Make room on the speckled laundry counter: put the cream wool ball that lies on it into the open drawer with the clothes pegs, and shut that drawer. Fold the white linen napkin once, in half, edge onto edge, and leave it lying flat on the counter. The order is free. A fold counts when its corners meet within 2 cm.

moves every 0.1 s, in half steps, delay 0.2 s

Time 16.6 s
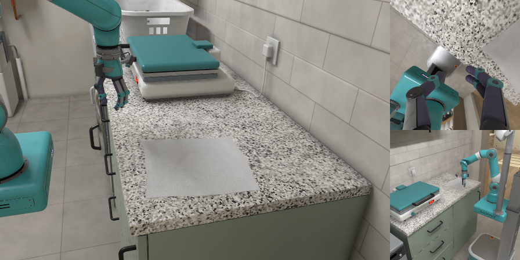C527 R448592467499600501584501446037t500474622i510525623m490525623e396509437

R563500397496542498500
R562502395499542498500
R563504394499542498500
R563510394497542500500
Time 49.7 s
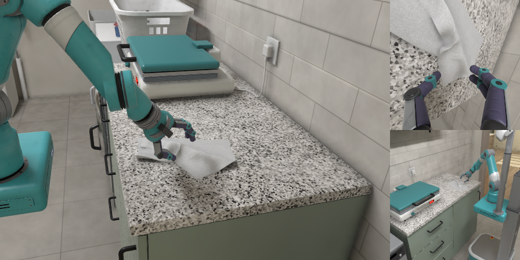C527 R494604433553574541559433545050t500468623i510532623m490532623e418516421

R485510503509498488500
hold
hold
hold
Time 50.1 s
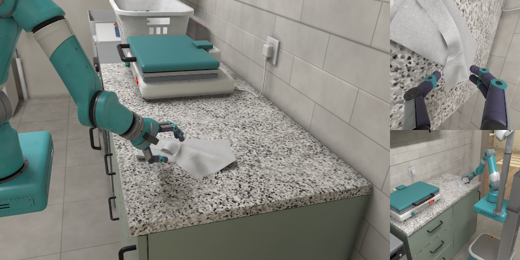C527 R489606435560564548550423540050t500468623i510532623m490532623e417516418

R507496502492488506500t500509500i500491500m500491500
R516494501484478512500t500512500i500488500m500488500
R522492499479474515500t500504499i500497499m500497499
R520492497479472515500t500516495i500487497m500487497
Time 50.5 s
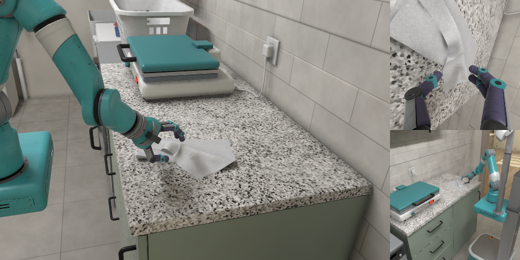C527 R490605435555568549550426546042t500472623i510528623m490528624e418516418

R520492497479472515500t500504499i500497499m500497499
R520494497479472515500t500516495i500488497m500488497
R519494499479472515500t500496502i500501501m500501501
R517498500476472515500
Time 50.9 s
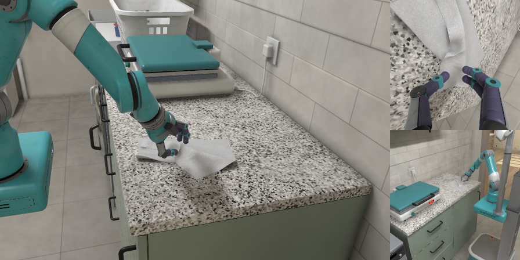C527 R494604434537580547546440566021t500483620i510519622m490519622e421518419

R517502500477472512500i500504502
R516502501477472509500
R514504499477472509500
R513508501476470508500
